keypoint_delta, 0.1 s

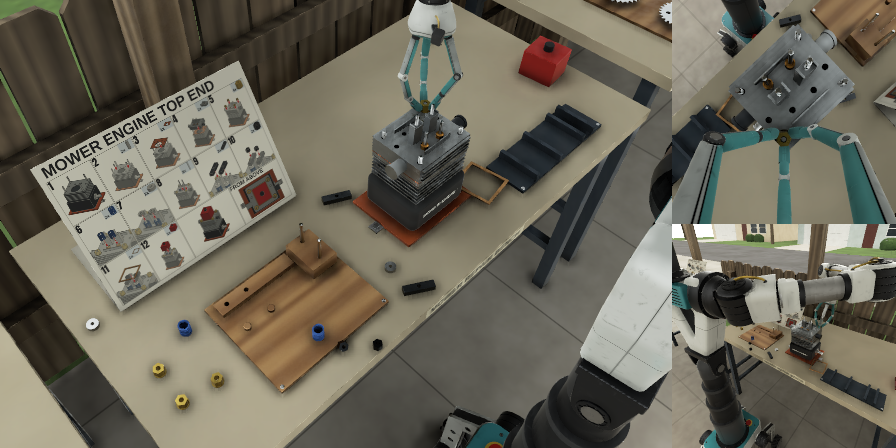R 171 824 945, 1 98 -21, -86 11 49, 14, tips 0 -14 199, 12 6 199, -11 7 199. Base. Camera 1024, 0 79 62, 100 0 0

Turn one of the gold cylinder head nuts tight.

R500501500479498497522499501t500508498i488494495m509492496 B500500500
